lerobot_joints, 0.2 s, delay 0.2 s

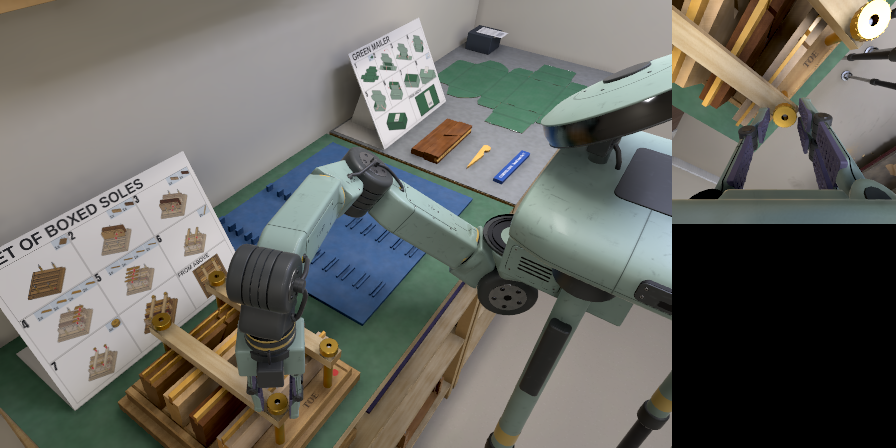R joints -25 123 -81 80 -58 103 162, 384 491 169, 0 -1 -100, -77 -64 1, 37. Torso joints 601. Base. Camera 92 779 831, 44 -63 -64, -80 -59 3
{"j1.pos": -25.0, "j2.pos": 122.7, "j3.pos": -81.3, "j4.pos": 80.2, "j5.pos": -58.2, "j6.pos": 102.9, "j7.pos": 161.6, "grip.pos": 30, "t1.pos": 601.3, "forward.pos": 0.0, "left.pos": 0.0, "turn_left.pos": 0.0}

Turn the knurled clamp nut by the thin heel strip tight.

{"j1.pos": -26.5, "j2.pos": 117.3, "j3.pos": -75.2, "j4.pos": 80.3, "j5.pos": -64.4, "j6.pos": 107.9, "j7.pos": 114.5, "grip.pos": 30, "t1.pos": 600.7, "forward.pos": 0.0, "left.pos": 0.0, "turn_left.pos": 0.0}
